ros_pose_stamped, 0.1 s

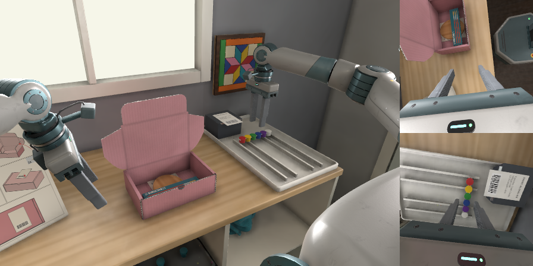R 738 -360 102, 0 0 -100, 100 0 0, 46. L 549 277 137, 13 -33 -94, -99 -4 -12, 75. Base. Camera 13 301 534, 78 -43 -46, -48 -88 1
right_pose: {position: {x: 0.7377, y: -0.3601, z: 0.1022}, orientation: {x: -0.707, y: -0.708, z: 0.000, w: 0.003}}
right_gripper: {position: 0.0461}
left_pose: {position: {x: 0.5494, y: 0.2769, z: 0.1368}, orientation: {x: 0.704, y: -0.688, z: 0.163, w: 0.072}}
left_gripper: {position: 0.0752}
base: {forward: 0.0000, left: 0.0000, turn_left: 0.000}

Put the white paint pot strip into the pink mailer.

right_pose: {position: {x: 0.7389, y: -0.3601, z: 0.0968}, orientation: {x: -0.707, y: -0.707, z: 0.000, w: 0.000}}
left_pose: {position: {x: 0.5492, y: 0.2772, z: 0.1369}, orientation: {x: 0.703, y: -0.688, z: 0.163, w: 0.072}}
base: {forward: 0.0001, left: -0.0002, turn_left: 0.000}
